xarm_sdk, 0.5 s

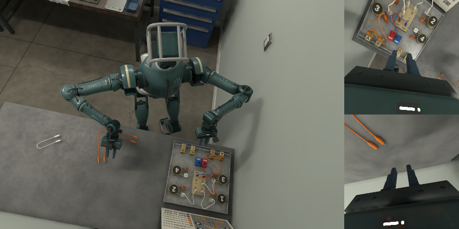R 423 -387 917, 58 -25 -78, 40 92 1, 27. L 487 147 1061, 34 -3 -94, -8 -100 1, 27. Base. Camera 753 -244 2203, -37 20 -91, 22 97 12
right.set_servo_cartesian([423.0, -387.0, 916.7, 179.6, 39.0, 156.4])
right.set_gripper_position(208)
left.set_servo_cartesian([487.2, 146.6, 1060.6, 179.7, -20.1, -4.7])
left.set_gripper_position(206)
base.move(0.0, 0.0, 0.0)

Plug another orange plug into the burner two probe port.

right.set_servo_cartesian([406.7, -427.4, 878.0, 179.9, 50.9, 171.8])
left.set_servo_cartesian([487.3, 146.7, 1060.5, 179.7, -20.1, -4.7])
base.move(-0.1, -0.1, 0.0)
